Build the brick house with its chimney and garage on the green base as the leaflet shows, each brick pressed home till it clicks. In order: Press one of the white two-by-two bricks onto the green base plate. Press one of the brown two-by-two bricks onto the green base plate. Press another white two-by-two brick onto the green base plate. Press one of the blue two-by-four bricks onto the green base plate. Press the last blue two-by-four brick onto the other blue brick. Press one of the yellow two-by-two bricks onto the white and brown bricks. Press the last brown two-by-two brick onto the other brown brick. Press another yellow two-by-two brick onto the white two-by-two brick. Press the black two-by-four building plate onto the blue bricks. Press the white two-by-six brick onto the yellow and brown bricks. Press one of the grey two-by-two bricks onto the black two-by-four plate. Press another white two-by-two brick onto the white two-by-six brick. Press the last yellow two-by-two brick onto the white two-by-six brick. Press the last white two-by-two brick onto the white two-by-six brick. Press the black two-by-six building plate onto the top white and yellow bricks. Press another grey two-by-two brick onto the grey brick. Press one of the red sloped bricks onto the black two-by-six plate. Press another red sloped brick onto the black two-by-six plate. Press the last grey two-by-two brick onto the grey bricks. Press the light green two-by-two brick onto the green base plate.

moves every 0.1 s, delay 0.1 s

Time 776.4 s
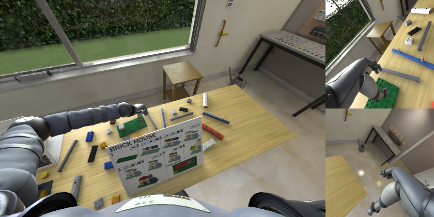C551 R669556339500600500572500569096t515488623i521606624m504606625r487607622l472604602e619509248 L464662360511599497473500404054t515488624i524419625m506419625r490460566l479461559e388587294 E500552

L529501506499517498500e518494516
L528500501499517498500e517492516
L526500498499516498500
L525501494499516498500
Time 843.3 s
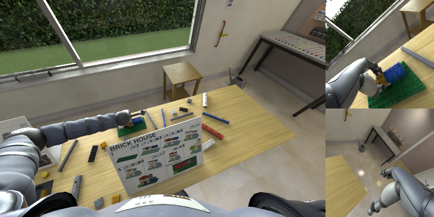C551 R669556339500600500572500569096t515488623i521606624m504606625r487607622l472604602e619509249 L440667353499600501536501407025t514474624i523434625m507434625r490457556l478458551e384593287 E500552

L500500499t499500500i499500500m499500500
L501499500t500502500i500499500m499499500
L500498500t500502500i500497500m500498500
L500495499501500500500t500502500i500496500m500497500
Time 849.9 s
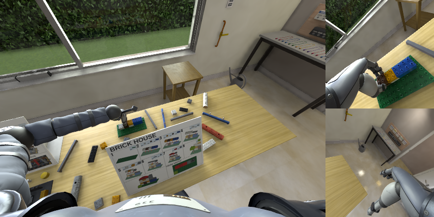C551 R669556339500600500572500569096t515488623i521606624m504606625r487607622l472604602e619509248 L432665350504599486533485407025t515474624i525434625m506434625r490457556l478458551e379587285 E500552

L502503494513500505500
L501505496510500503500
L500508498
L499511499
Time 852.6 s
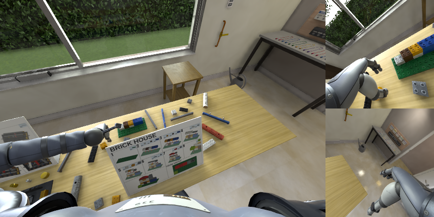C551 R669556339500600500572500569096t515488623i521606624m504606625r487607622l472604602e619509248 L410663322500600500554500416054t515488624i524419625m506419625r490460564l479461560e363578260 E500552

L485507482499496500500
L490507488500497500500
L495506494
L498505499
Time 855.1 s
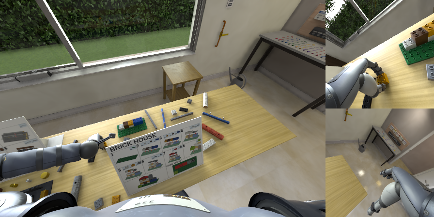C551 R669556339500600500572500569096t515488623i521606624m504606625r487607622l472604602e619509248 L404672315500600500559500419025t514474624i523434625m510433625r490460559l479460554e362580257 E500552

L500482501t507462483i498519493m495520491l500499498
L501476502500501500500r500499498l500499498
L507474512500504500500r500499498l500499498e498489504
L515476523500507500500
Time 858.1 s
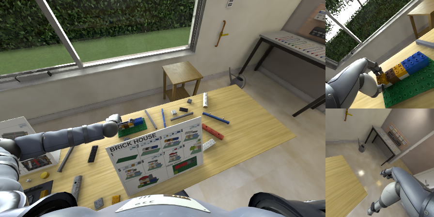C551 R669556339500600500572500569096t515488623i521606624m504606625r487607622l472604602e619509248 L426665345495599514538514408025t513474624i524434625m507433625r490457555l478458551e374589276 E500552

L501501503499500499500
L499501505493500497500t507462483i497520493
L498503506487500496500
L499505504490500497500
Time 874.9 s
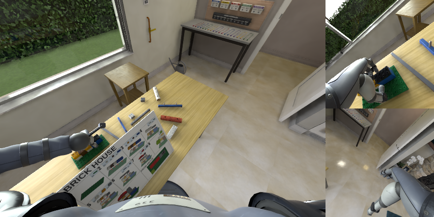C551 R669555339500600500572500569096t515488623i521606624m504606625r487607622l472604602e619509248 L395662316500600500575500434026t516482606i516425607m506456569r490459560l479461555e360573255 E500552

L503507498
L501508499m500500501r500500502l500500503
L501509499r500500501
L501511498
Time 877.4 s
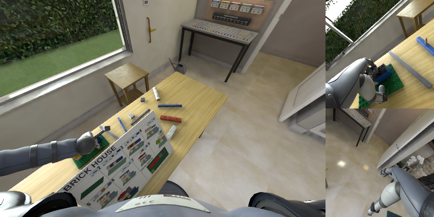C551 R669556339500600500572500569096t515488623i523606624m506606625r490540569l479538563e618509249 L397665316498600503575504434026t516482606i516425608m506456574r490460566l478461559e361577257 E500552

Rr500500498 L498494499
Rl500500498 L498496501499500499500
L500498501502500501500i500500497
L501497501504499502500i501501496
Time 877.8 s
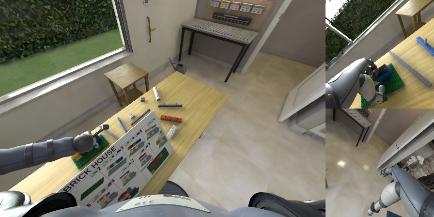C551 R669555339501600500572500569096t515488623i523606624m506606625r490540566l479538561e619509248 L397663315499600501575501434027t516482606i515424612m506456574r490460566l478461559e361575256 E500552

Rl500501499 L502488501
L500476501i500500498
L500465500499500500500
L500460499498500499500
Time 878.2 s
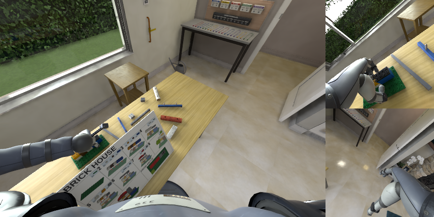C551 R669555339500600500572500569096t515488623i523606624m506606625r490540566l478539560e619509248 L397658316498600504576504435026t516482606i516425608m506456574r490460566l478461559e360573254 E500552

L500462500498500499500
L500469500498500499500
L500484501
L499497501499500499500
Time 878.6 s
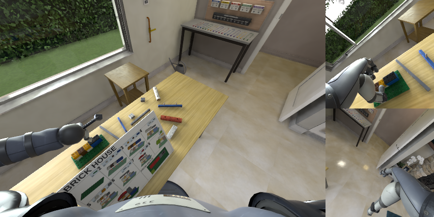C551 R669555339500600500572500569096t515488623i523606624m506606625r490540566l478539559e619509248 L397641316499600501576501435026t516482606i516424608m506456574r490460566l478461559e357566251 E500552

hold
hold
hold
hold
R501503499
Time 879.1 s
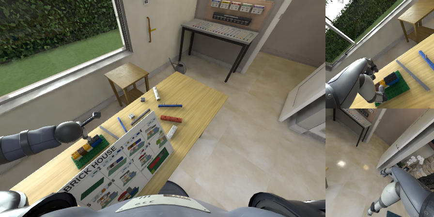C551 R669555339500600500572500569096t515488623i523606624m506606625r490540566l478539559e619509248 L397641316500600500576500435026t516482606i516424608m506456574r490460566l478461559e358566250 E500552

R503508496
R506517492499500501500
R509527488498500502500
R509536486498499502500e513520488
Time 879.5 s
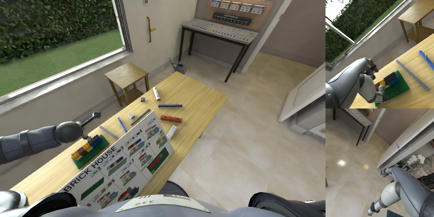C551 R671561336499600499572501569096t515488623i523606624m506606625r490540566l478539559e620511247 L397641316500600500576500435026t516482606i516424608m506456574r490460566l478461559e358566250 E500552

R506546485498497502500e516526486
R501555487498496503500e516531486
R494562490497494504500e516537488
R483568496498492504500e516542491 L500500500
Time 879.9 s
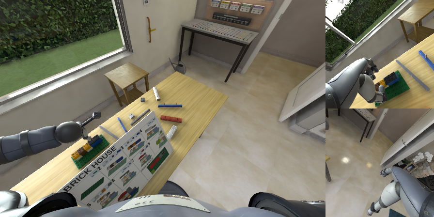C551 R672582330495600496569506573096t515488623i523606624m506606625r490540566l478539559e626521241 L397641316500600500576500435026t516482606i516424608m506456574r490460566l478461559e358566251 E500552

R470573503499489505500e514547494
R455574512500485505500e511551500
R440571520501482505500e508555506
R424565526502479506500e503555513
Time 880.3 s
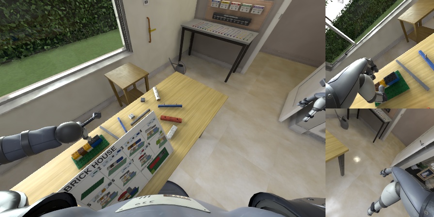C551 R652618334488599493549512586096t515488623i523606624m506606625r490540566l478539559e633549240 L397641316500600500576500435026t516482606i516424608m506456574r490460566l478461559e357566251 E500552

R409559527501475506500e499552520
R399554521499472505500e494551525
R393542519499470504500e489549530
R389533515500468504500e484546534
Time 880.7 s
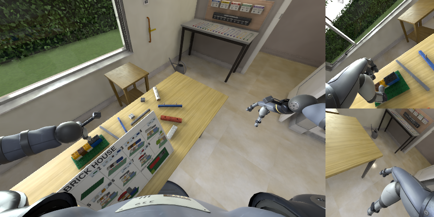C551 R615639343485598488515515598096t515488623i523606624m506606625r490540566l478539559e632566247 L397641316500600500576500435026t516482606i516424608m506456574r490460566l478461559e358566250 E500552

R388520512502467503500e480541537
R390510507504468501500e477535537
R395502502506469500500e475529537
R403496496506470500500e474523536
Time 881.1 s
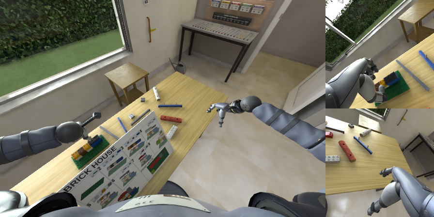C551 R561647347491599485460510591096t515488623i523606624m506606625r490540566l478539559e621587267 L397641316500600500576500435026t516482606i516424608m506456574r490460566l478461559e358566250 E500552

R413493490506473499500e473518534
R424491488506475499500e474514530
R434490487506478499500e475510527
R445489486506481499500e478507523
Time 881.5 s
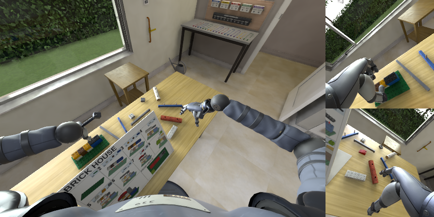C551 R530644344497600491431504573096t515488623i523606624m506606625r490540566l478539559e612593278 L397641316500600500576500435026t516482606i516424608m506456574r490460566l478461559e358566250 E500552

R456490487506484499500e482505518
R467492489505488499500e485503514
R478494492503491500500
R489497495502495500500
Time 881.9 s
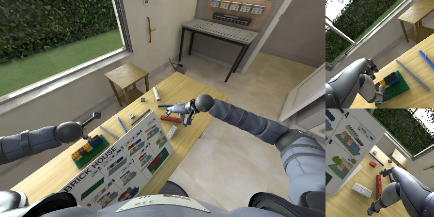C551 R512640339500600499417501556096t515488623i523606624m506606625r490540566l478539559e603595287 L397641316500600500576500435026t516482606i516424608m506456574r490460566l478461559e358566250 E500552

R496499498
hold
hold
R501504500t500504501i500493501m500496500
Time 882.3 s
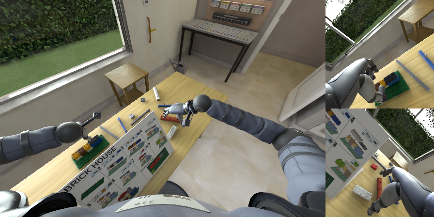C551 R510640338500600500416500554096t515488623i523606624m506606625r490540566l478539559e601595288 L397641316500600500576500435026t516482606i516424608m506456574r490460566l478461559e358566251 E500552

R501510500t500512501i500485501m500488500
R500518500i501486501m500488500
R500525500t500513500i501489500m500488500
R500532500t500512500i500489500m500488500
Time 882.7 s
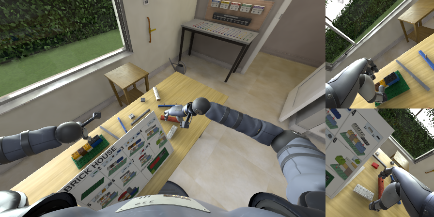C551 R510645338500600500416500554079t515499624i524591626m506595625r490540566l478539559e601597287 L397641316500600500576500435026t516482606i516424608m506456574r490460566l478461559e358566251 E500552

R500537500t500512500i500496500m500488500
R500535500t500506500i500496500m500495500
R501529500t500501500i500499500
R501522500500500500500t500510499i500493499m500496499r500500499l501500499
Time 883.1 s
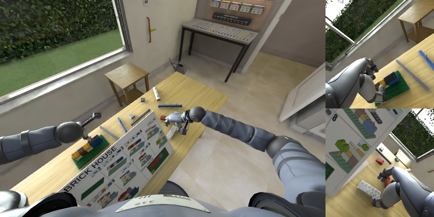C551 R510660338500600500416500554058t515511624i524584626m506583625r490540566l478539559e599603284 L397641316500600500576500435026t516482606i516424608m506456574r490460566l478461559e358566250 E500552

R500516500t500502500i500498500m500498500r500501500l501500500
R500510499t500512499i500494499m500493499r500500499l500500499
R500506500t500497500i500502500m501500500r500500501l500500501
R500503500
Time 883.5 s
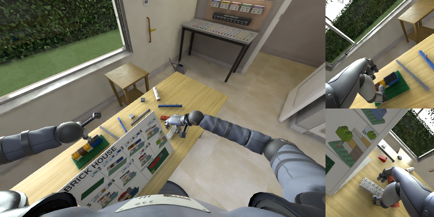C551 R511667338500600500416500554045t515518624i524578625m506579625r490540566l479539559e597605283 L397641316500600500576500435026t516482606i516424608m506456574r490460566l478461559e358566250 E500552

R500502500m500503501
hold
hold
hold
R499505499t500509501i500492501m500491500
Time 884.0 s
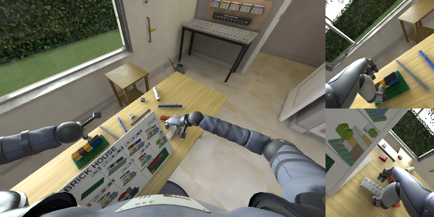C551 R510668338500600500416500554054t515513624i524581625m506582626r490540567l479539560e597606283 L397641316500600500576500435026t516482606i516424608m506456574r490460566l478461559e358566251 E500552

R498511498t500513500i500488500m500488499
R498512499t500512500i500488500m500488500
R499510500t500511500i500487500m500488500
R500506500t500502500i500498500m500499500r500500499
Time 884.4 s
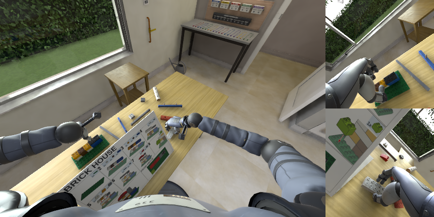C551 R510671338500600500416500554032t515524624i524571625m506571625r490540567l479539560e596607283 L397641316500600500576500435026t516482606i516424608m506456574r490460566l478461559e358566251 E500552

Rt502518494i499491497m500493496r500500497l500500498
Rt504536485i497484494m499485493
Rt505543479i497478492m499480491r500500497l501500497
Rt505541480r500500497
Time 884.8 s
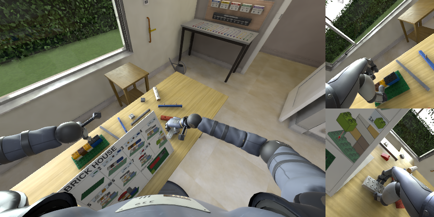C551 R510673338500600500416500554026t515527624i523568625m506568624r490540564l478539558e595608282 L397641316500600500576500435026t516482606i516424608m506456574r490460566l478461559e358566251 E500552

Rt506542479i497476491m500478490r500500497l501501497
Rr500500497
Rr500500497l500500498
Rm498478491r500500497l500500498
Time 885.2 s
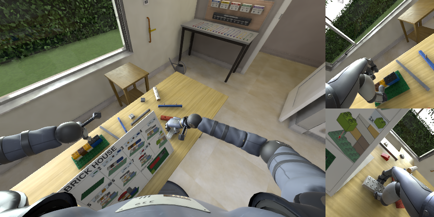C551 R510673338500600500416500554025t515528624i523568625m507568624r490540561l479540555e595608282 L397641316500600500576500435026t516482606i516424608m506456574r490460566l478461559e358566251 E500552

R499496500
R499490500r500501498l500501498
R500482500
R501476501500501500500
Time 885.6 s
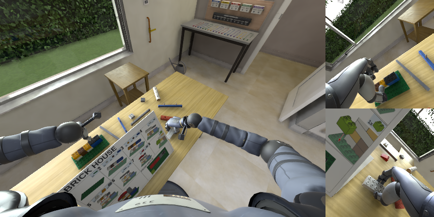C551 R510671338500600500416500554025t516528624i523568625m506568625r490540558l479540553e596607283 L397641316500600500576500435026t516482606i516424608m506456574r490460566l478461559e358566250 E500552

R501469508500504500500t505542479r499501499l500501499
R502465516500508500500e502488511
R502465524500512500500
R502467530500514500500r500501499l500500499
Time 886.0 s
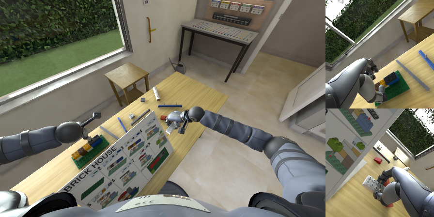C551 R510658341500600500419500559025t516528624i523568625m506567625r490541557l478542552e597603285 L397641316500600500576500435026t516482606i516424608m506456574r490460566l478461559e358566251 E500552

R501470531500515500500
R502473529500515500500
R502478525500513500500
R502485520500510500500
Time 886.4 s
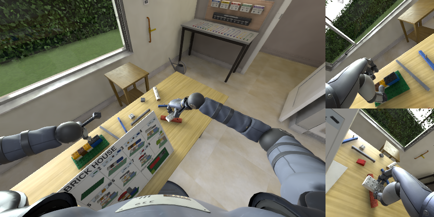C551 R511644354500600500434500575025t516528624i523568625m506567625r490542556l478542551e594600291 L397641316500600500576500435026t516482606i516424608m506456574r490460566l478461559e358566250 E500552

R501495513500506500500
R500502506500503500500
R500504502
hold
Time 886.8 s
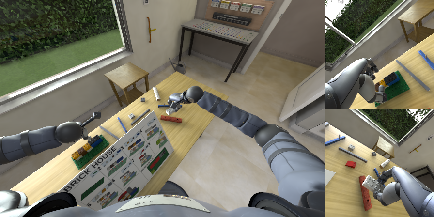C551 R511641360500600499443500582025t516528624i523568625m506567625r490542556l478542551e591599294 L397641316500600500576500435026t516482606i516424608m506456574r490460566l478461559e358566250 E500552

hold
Rt504542479r500501500
L500499500
R500495500e501494500 L500495500e500493501
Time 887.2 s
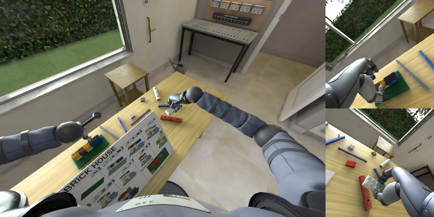C551 R511642360500600500443500582025t515528624i523568625m506567625r490543556l478542551e591599294 L397641316500600500576500435026t516482606i516424608m506456574r490460566l478461559e358566250 E500552

R500487500e501486500 L500487500e500485501
R501479500e501479500 L500480500e500480500
R501475499e501477500 L501475499e500477499
R500473499e501476501 L501473499e500476499
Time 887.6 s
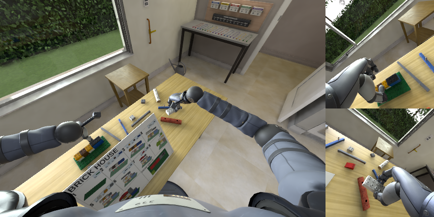C551 R511641361500600500443500582025t515528624i523568625m506568625r490543556l478542551e591599294 L398640316500600500576500435026t516482606i516424608m506456574r490460566l478461559e358565251 E500552

R500476500e500478501 L500476500e500477500
R500481500e500480500 L500481500e500480500
R500487500e499482499 L500487500e501483501
L500494500
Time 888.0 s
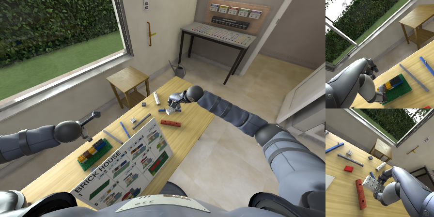C551 R511640360500600500443500582025t515528624i523568625m506568625r490543556l478542551e591599294 L398640316500600500576500435026t516482606i516424608m506456574r490460566l478461559e357566250 E500552

hold
hold
hold
hold
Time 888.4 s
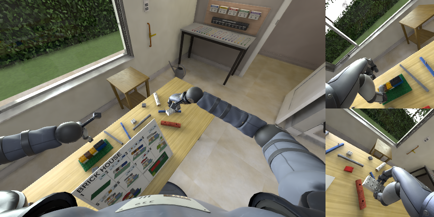C551 R511642360500600500443500582025t515528624i523568625m506568625r490543556l478542551e591599294 L398641316500600500576500435026t516482606i516424608m506456574r490460566l478461559e358565251 E500552

B500500501
B500500505
B500500514
B500500525
R498499500 L499500499 B500500534
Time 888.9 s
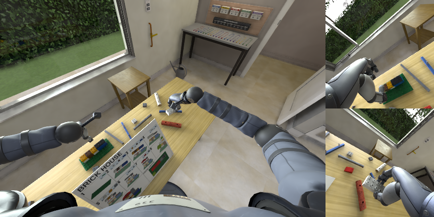C551 R511642360500600500443500582025t515528624i523568625m506568625r490543556l478542551e591599294 L397641316500600500576500435026t516482606i516424608m506456574r490460566l478461559e357565251 E500552

Rt503542479 B500500542
R498499499 L499500499 B500500550
L499500499 B500500557
B500500563
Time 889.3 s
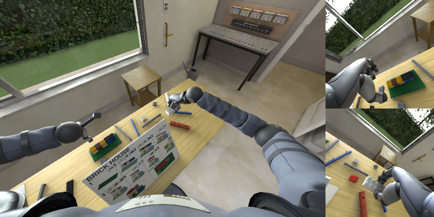C551 R511641360500600500443500582025t513528624i523568625m506568625r490543556l478542551e589599296 L397641315500600500576500435026t516482606i516424608m506456574r490460566l478461559e357565247 E500552

B500500568
R499500500 B500500573
B500500577
B500500579
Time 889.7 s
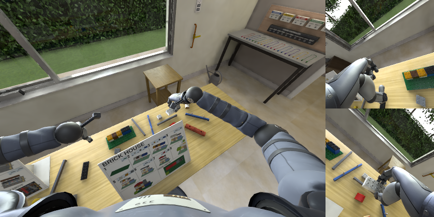C551 R511642360500600500443500582025t513528624i523567625m506568625r490543556l478542551e590599294 L397641315500600500576500435026t516482606i516424608m506456574r490460566l478461559e357565250 E500552

B500500580
L500500499 B500500580
B500500579
Rt507542479m499477489 B500500577
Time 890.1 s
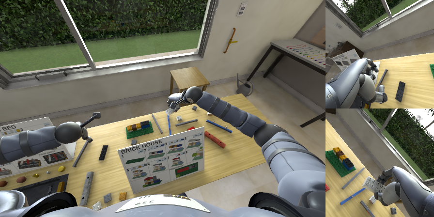C551 R511642360500600500443500582025t513528624i523567625m506568625r490543556l478542551e588599297 L397641315500600500576500435026t516482606i516424608m506456574r490460566l478461559e357565246 E500552

B500500574
B500500570
B500500564
L501499500 B500500558
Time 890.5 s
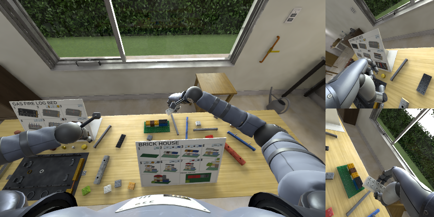C551 R511642360500600500443500582025t514528624i522568625m505568625r490543556l478542551e589599297 L397641315500600500576500435026t516482606i516424608m506456574r490460566l478461559e357565247 E500552

B500500550
B500500543
R502500500 B500500534
L501500501 B500500525
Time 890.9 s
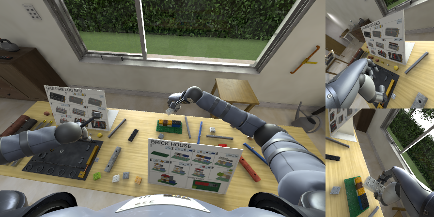C551 R511642361500600500443500582025t514528624i522568625m505568625r490543556l478542551e590599295 L397641315500600500576500435026t516482606i516424608m506456574r490460566l478461559e357565249 E500552

B500500516
R502500500 L501499501
hold
hold
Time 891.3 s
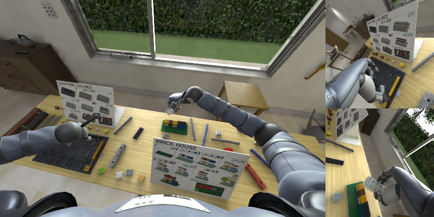C551 R511642361500600500443500582025t514528624i522568625m505568625r490543556l478542551e591599294 L397641316500600500576500435026t516482606i516424608m506456574r490460566l478461559e358565251 E500552

L501500500
hold
hold
R500495500
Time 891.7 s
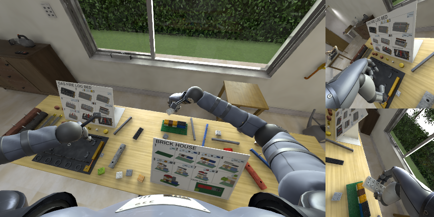C551 R511642361500600500443500582025t514528624i522568625m505568625r490543556l478542551e591599294 L398641316500600500576500435026t516482606i516424608m506456574r490460566l478461559e358565251 E500552

R500488500
R498480499500501500500
R495473496500503500500
R490465493500505500500
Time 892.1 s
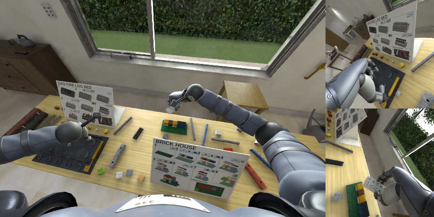C551 R511637360500600500443500582025t514528624i522568625m505568625r490543556l478542551e591597295 L398641316500600500576500435026t516482606i516424608m506456574r490460566l478461559e358565251 E500552

R485459491500508500500
R481455489500510500500
R479452488500511500500
R479451488499511499500
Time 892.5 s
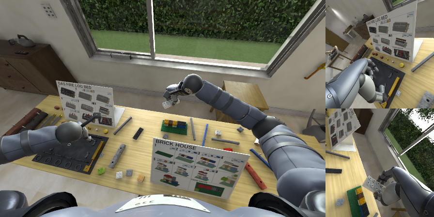C551 R504617356499600500455499589025t514528624i522568625m505568625r490543556l478542551e584592303 L398641316500600500576500435026t516482606i516424608m506456574r490460566l478461559e358565251 E500552

R479454487499512499500e474478523
R482464488500514500500
R486479490500517500500
R495505493500518500500
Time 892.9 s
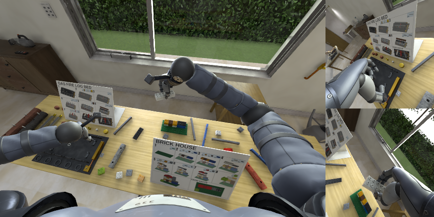C551 R496600351500600500471500596025t514528624i522568625m505568625r490543556l478542551e576585310 L398641316500600500576500435026t516482606i516424608m506456574r490460566l478461559e358565251 E500552

R503529498500518500500
R509545501500518500500
R511552503500517500500
R512554505500515499500
